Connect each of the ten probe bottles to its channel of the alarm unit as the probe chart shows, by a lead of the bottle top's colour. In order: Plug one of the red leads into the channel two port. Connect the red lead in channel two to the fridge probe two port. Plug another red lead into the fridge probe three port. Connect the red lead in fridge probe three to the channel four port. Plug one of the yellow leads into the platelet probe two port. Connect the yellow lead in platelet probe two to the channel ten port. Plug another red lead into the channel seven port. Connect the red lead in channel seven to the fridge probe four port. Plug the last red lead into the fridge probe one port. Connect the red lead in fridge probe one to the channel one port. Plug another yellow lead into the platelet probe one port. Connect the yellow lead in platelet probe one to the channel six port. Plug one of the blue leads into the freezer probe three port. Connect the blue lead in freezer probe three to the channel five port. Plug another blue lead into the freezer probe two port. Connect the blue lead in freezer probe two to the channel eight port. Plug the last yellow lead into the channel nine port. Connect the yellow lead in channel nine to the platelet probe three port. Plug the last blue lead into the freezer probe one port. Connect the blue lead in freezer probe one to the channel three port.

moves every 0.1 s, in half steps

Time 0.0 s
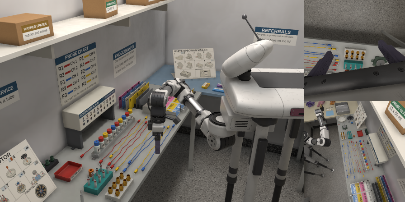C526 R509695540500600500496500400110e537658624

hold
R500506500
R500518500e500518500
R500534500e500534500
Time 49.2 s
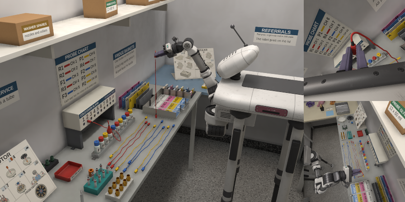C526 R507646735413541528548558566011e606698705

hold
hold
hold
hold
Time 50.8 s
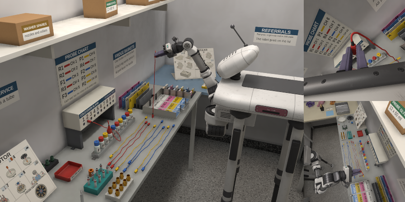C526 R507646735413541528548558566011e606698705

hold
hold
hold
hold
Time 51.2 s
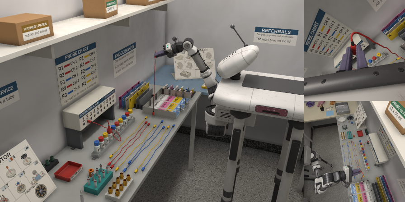C526 R507646735413541528548558566011e606698705

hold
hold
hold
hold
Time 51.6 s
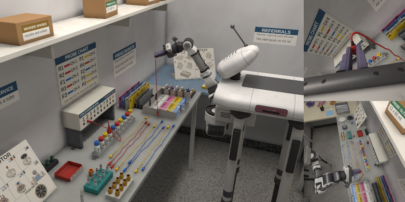C526 R507646735413541528548558566011e606698705

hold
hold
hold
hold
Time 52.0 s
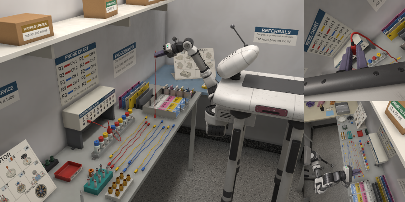C526 R507646735413541528548558566011e606698705

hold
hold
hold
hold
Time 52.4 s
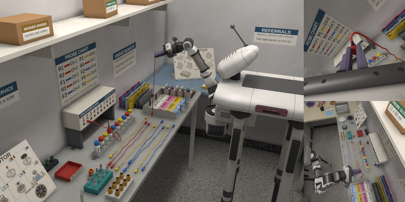C526 R507646735413541528548558566011e606698705

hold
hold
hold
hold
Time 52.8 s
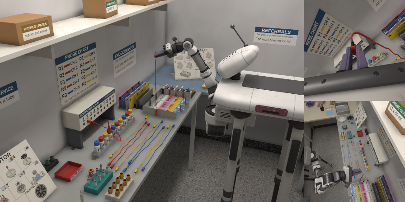C526 R507646735413541528548558566011e606698705

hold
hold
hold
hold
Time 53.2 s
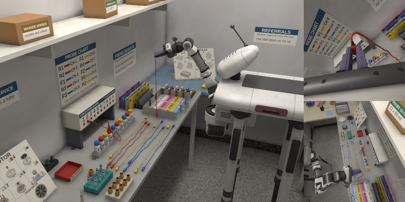C526 R507646735413541528548558566011e606698705

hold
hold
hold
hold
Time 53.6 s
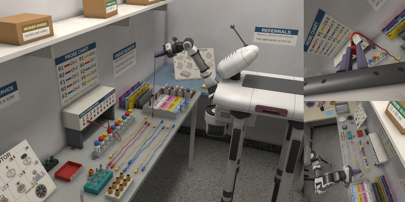C526 R507646735413541528548558566011e606698705

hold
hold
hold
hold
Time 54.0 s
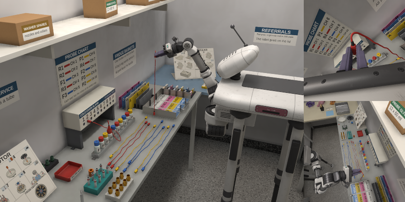C526 R507646735413541528548558566011e606698705

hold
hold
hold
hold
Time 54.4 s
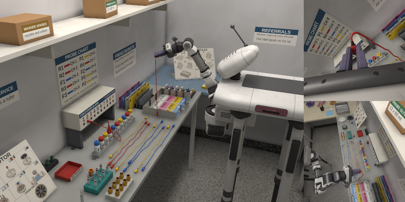C526 R507646735413541528548558566011e606698705

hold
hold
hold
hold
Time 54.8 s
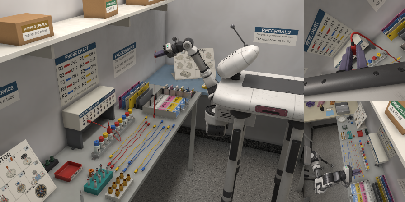C526 R507646735413541528548558566011e606698705

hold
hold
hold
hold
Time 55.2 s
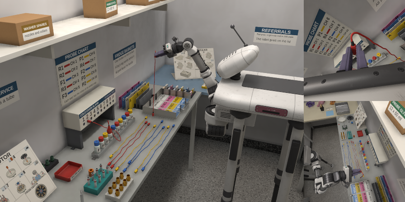C526 R507646735413541528548558566011e606698705

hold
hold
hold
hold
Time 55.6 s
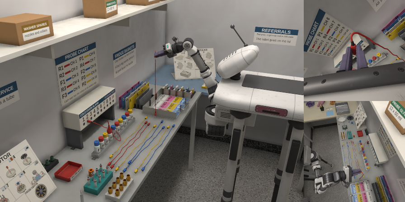C526 R507646735413541528548558566011e606698705

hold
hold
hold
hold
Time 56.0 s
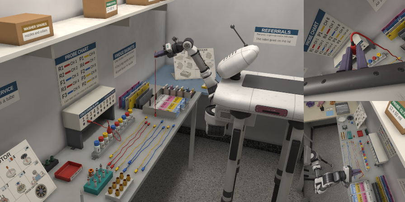C526 R507646735413541528548558566011e606698705

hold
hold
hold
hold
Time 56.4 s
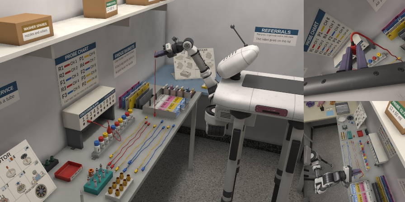C526 R507646735413541528548558566011e606698705

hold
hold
R501510497
R502522495
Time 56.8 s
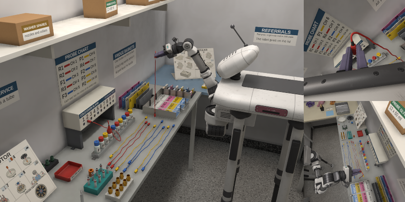C526 R507648734413541528548558566011e606699705

R501536489e515528501
R497546480504498501500e522538501
R485552469509498501500
R474554460513498500500
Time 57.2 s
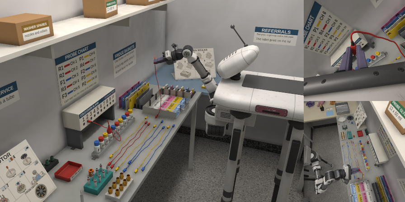C526 R506656730413540529548556568011e609707706

R460556452516496499500
R451554443519496500500
R439554434520496502500e489528504
R431556428522496501500
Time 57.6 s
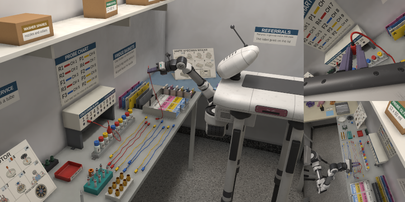C526 R493670717412535532546545577011e608715706

R430560425523496500500
R430562425524496502500
R431570428524496502500
R432576432525496500500
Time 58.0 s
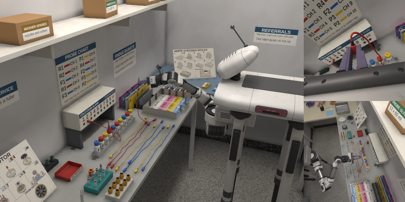C526 R480682703411529535544532584011e600720707

R439586438525496500500
R444594447524496502500
R447600457524496502500
R451604468523496500500
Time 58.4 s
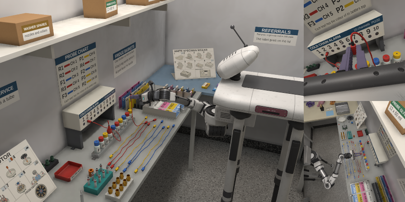C526 R467702691410521537541515590011e592731706

R449602479523496500500
R442596492522496501500
R432580506517498501500
R426566513511500501500
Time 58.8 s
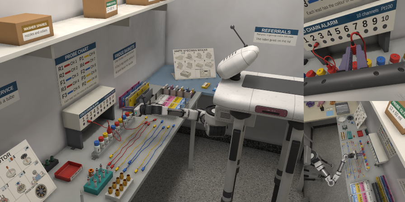C526 R453725690409515538539500592011e586744703

R435558507
R451556500
R473548496
R490540497
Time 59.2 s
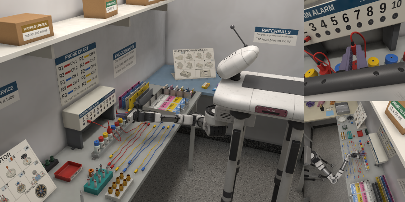C526 R444736689409514538539499592011e579750699

R499522498
hold
hold
R500500500
hold
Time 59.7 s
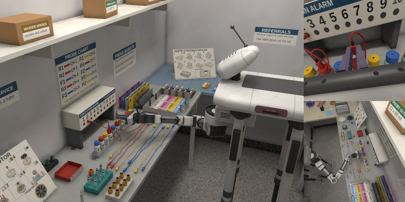C526 R444738689409514538539499592011e579752699

hold
R499504496
R498508494499500498500
R498510494
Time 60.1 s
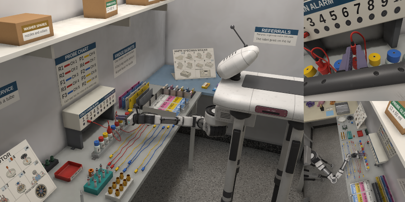C526 R443739688409515538539499592011e579752698

R496508495499500498500
R496510495499500498500
R499510496
R499512498
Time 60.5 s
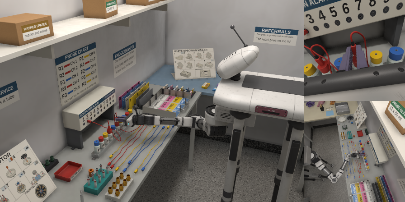C526 R443741687409516538539499592011e578753698

R500512500
R500512500
R500514500
R500516500
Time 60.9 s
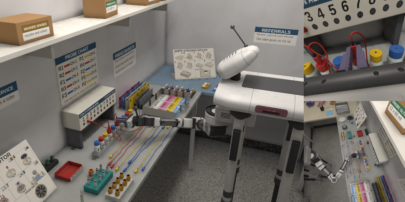C526 R443743688409515538539499592011e579755697

R500518500
R499516498
R499520498
R499524498
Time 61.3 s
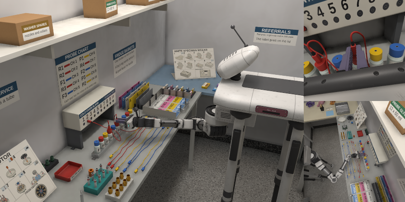C526 R443744688409513538539499592011e579756697

R500528500
R500526500
R499528498
R499534498
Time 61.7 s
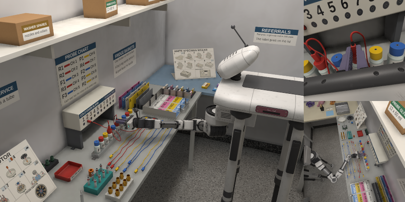C526 R443745688408512538538499592011e580758696

R498504501500500500500
hold
hold
R498504501499500498500
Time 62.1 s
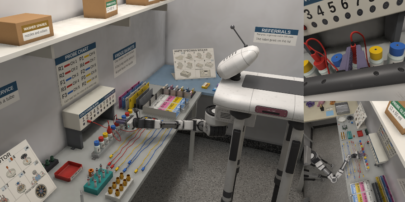C526 R443745688408512538538499592011e580758696

hold
hold
R500502500500500500500
hold
hold
hold
R500500500
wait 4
R500500500500500500515
hold
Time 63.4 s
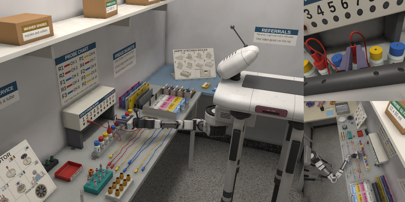C526 R443745688408512538538498592011e580757696

hold
hold
hold
hold
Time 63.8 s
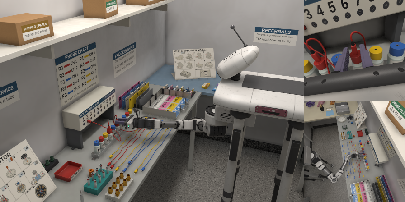C526 R443745688408512538538498592026e580757696

Re501484508
R499502498e500454523
Re498432530
R499500498499500498500e498424530
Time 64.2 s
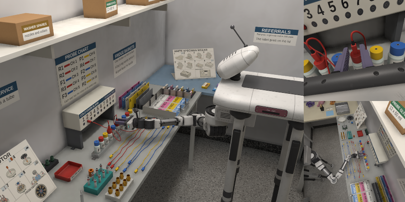C526 R443745687408512538539498592026e580749700

Re494422527
R499502498e493420523
Re489420518
R499502498e488416515
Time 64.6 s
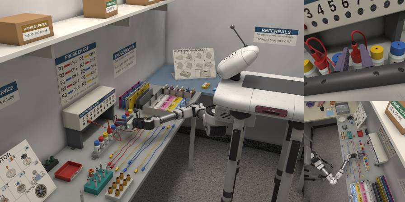C526 R443745687409513539539498592026e578733705

Re484416510
Re485418505
R499502498
R499502498499498498500
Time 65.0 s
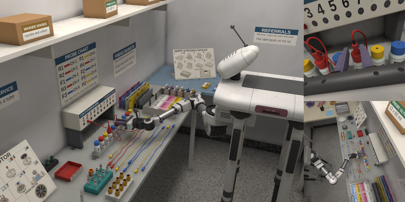C526 R443745687409513538539498592026e575718706

Re473398490
R500502500e461370484
R508500497500500500500e475408483
R528494490496498501500e511454494
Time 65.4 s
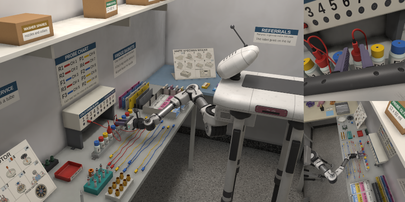C526 R444745687408512537538499593026e570699704

R547486484489490506500
R549482483477476512500
R542482488467464520500
R540484493463458523500
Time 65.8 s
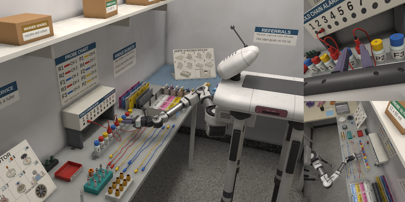C526 R454742684402508517519520596026e587703707

R537486498463458523500
R532488506469464519500
R527490512472468518500e574660468
R527492518474470511500e554642460
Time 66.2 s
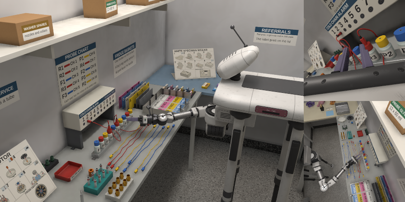C526 R461740685401496491490543590026e607733705

R528496526473470490500e538568474
R527498531473470469500e523488499
R527494531474472460500e511432515
R524498532476472453500
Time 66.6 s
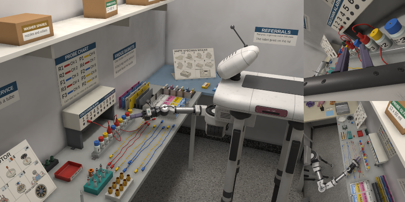C526 R467739691406514470485563576026e613735703

R519496531475472451500
R519498531475474451500
R520500533477476451500
R520502533483484449500
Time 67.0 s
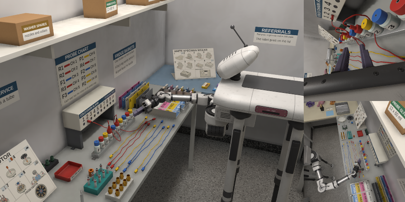C526 R471738699422537449499579561026e606718707

R519504531491506448500
R517504530498522446500
R519506531505528446500
R518508534505530446500
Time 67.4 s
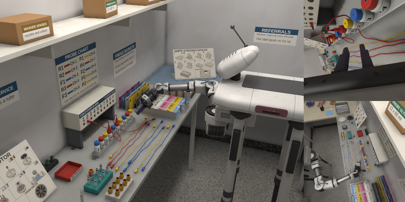C526 R475739706436565460539573557026e600693705

R518508534505530446500e455408473
R517506532505528446500e451444481
R517506532505528446500e450474490
R520506533505530446500e443488494
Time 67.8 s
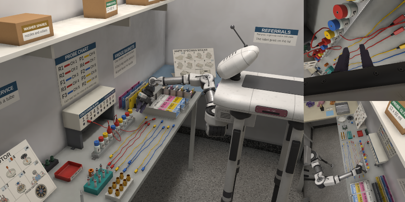C526 R479740713459587474575548546026e590680701

R520506535505530446500e440504497
R520508533509534453500e445510500
R519512531517542464500e475508500
R520510529528548476500e496506501
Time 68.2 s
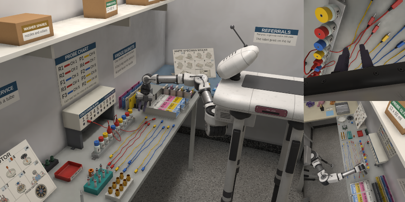C526 R484741720483598490595519523026e581681700

R522510528531548481500e501508504
R523510530530550481500e493514504
R521512531530550481500e485520505
R520514529530550481500e476520504
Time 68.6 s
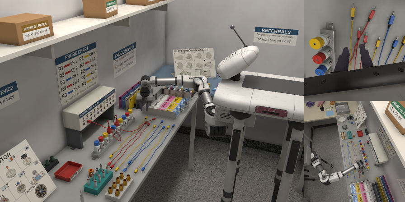C526 R489744726498599517599504489026e580684701

R522516526531550481500e468514500
R523518524531550481500e459500493
R523522524530550481500e454496488
R520522523530550481500
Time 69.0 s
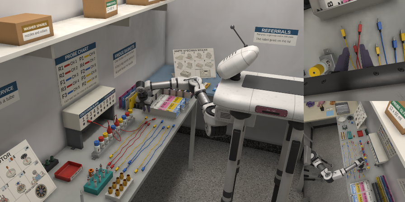C526 R494748732521591535588497453026e572685700

R520524521530550481500
R519532519530546481500
R521546518524538483500e447520488
R518552515517528488500
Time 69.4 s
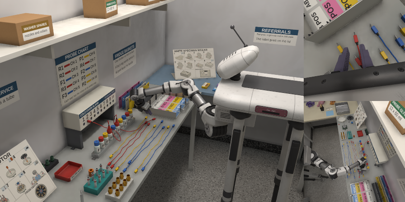C526 R498755736544580541569499428026e560688697

R512550511509514495500
R506540504
R503522501
hold
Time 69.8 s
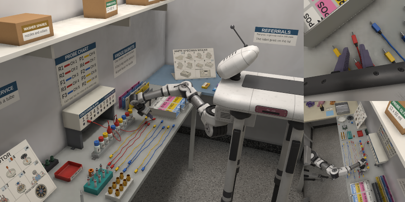C526 R499762737547578541566500425026e557692698

hold
R514508510500490500500
R529516522500482500500
R532522525500484500500
